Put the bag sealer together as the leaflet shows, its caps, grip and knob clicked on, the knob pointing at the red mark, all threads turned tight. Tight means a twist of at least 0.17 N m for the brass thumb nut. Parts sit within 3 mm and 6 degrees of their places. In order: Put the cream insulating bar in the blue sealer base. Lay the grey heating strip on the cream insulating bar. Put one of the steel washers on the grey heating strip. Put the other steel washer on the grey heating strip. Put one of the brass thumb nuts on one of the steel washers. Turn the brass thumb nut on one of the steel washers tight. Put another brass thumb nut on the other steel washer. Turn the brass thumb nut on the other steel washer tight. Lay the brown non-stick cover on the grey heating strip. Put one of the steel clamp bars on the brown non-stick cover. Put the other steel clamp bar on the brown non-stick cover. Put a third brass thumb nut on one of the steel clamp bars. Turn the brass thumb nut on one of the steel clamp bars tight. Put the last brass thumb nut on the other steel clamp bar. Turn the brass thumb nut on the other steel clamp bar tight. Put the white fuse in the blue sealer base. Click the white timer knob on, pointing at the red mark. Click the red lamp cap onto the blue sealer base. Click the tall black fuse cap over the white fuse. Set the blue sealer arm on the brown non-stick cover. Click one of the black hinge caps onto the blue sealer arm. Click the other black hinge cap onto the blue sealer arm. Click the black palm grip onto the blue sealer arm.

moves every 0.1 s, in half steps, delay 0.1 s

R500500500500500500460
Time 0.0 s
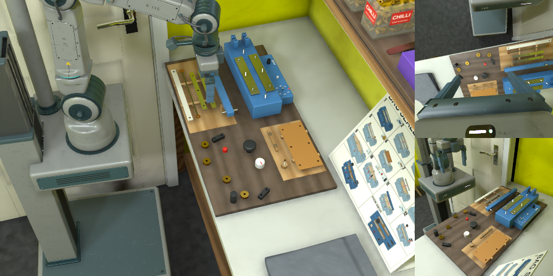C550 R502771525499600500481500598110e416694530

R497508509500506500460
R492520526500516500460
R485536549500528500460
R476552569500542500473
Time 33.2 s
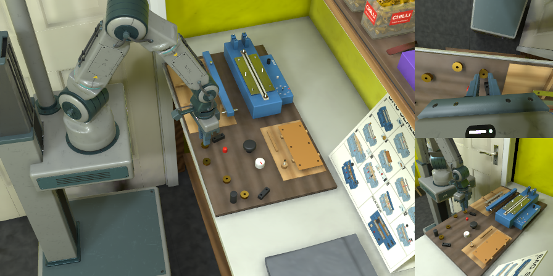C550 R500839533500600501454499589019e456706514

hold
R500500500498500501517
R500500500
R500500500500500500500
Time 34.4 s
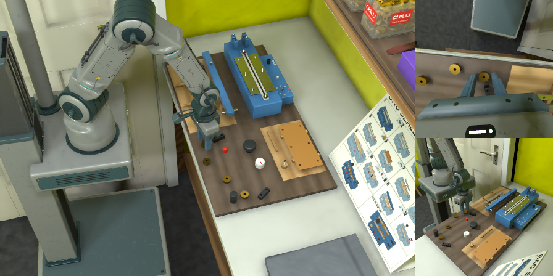C550 R500844533500600500454500589036e460708514

hold
hold
hold
R500500500500498500464
R500500500
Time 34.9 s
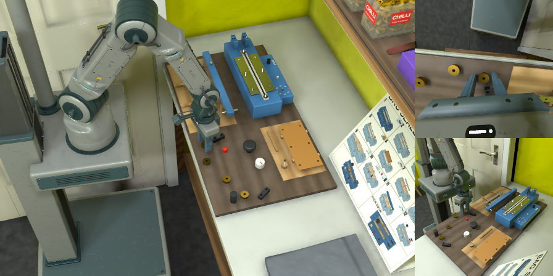C550 R500845533500600500454500589036e462709515

hold
hold
hold
hold
R506480504500492500500
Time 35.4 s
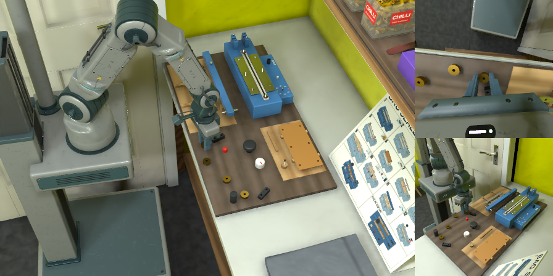C550 R500845533500600500454500589023e462709515

R514460510500478500500
R528448522500456500500
R542446532500436500500
R548452539500424500500
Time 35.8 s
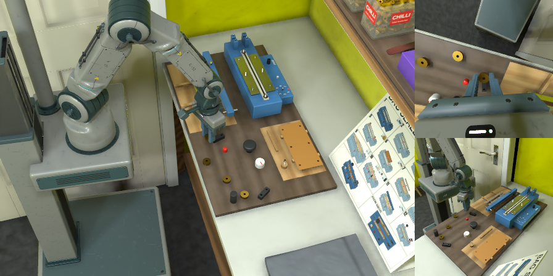C550 R505837536500600500435500576023e458707513

R549460541500422500500
R549468541500422500500
R551472540500422500500e530522476
R548474539500422500500
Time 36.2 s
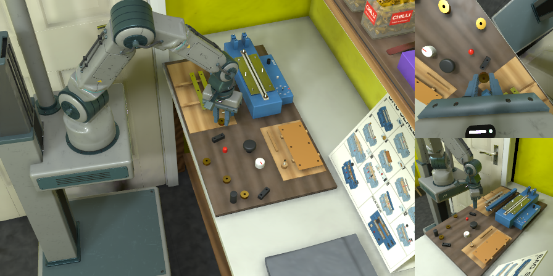C550 R515828545500600500404500529023e460709511

R550474538500422500500
R549476541500422500500
R549480541500422500500
R548482539502422499500
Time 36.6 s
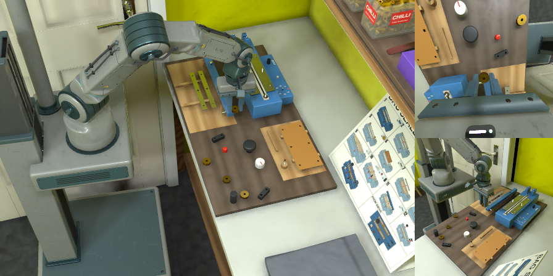C550 R525823553499600500404499473023e467714507

R548484539502422499500
R549486541499424498500
R549490541499424498500e549548496
R549494541500422500500
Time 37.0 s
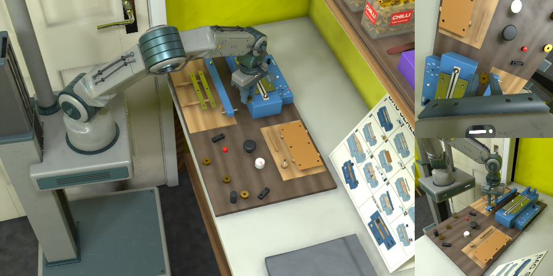C550 R535820562500600500433500426023e477722505

R550500538500422500500
R548506539500426500500
R541512535500432500500
R531518524502450499500
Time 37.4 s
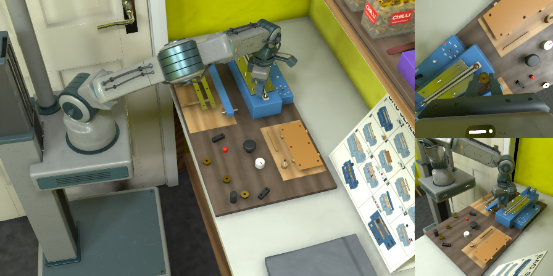C550 R545820570499600500481500402023e487734507

R520520515502470499500
R508514506500486500500
hold
hold
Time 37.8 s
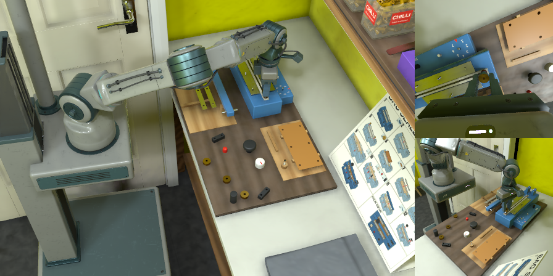C550 R549824573499600500501500400023e492740509

hold
hold
R502500499
R504500499499500498500
R502502499
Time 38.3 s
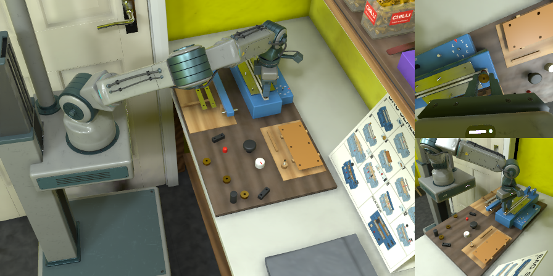C550 R549824572499600500501500400023e492740509

R500502500500502500500
R500502500500512500500
R500504500500522500500
R500504500500528500500
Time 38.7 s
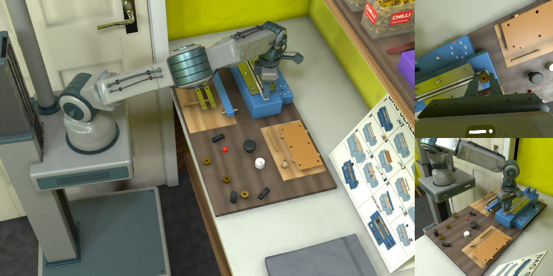C550 R549824572500600500496500400023e492740509

R500504500500528500500
R500502500500528500500
R498502501500526500500e501500502
R500504500500516500500
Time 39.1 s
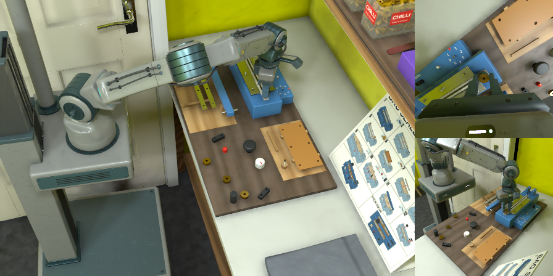C550 R549825572499600500475500403023e492738511

R499506498500506500500
R500506500
hold
hold
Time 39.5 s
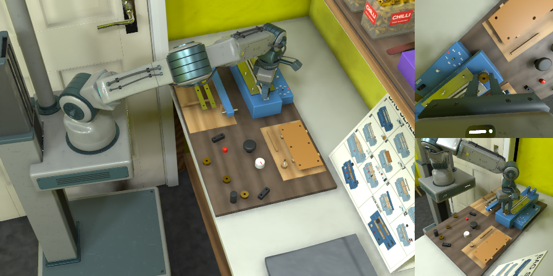C550 R549826572500600500471500404023e492739510

R500500500500534500500
R500500500500572500500
R500500500500596500500
R500500500500606500500
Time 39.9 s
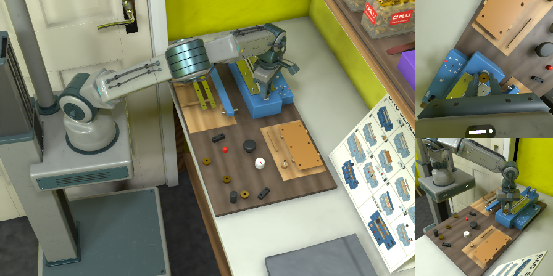C550 R549826572499600500441500419023e491737512

R500500500500612500500e488476529
R500500500498614501500
R500500500498614501500
R500500500500614500500e488480529
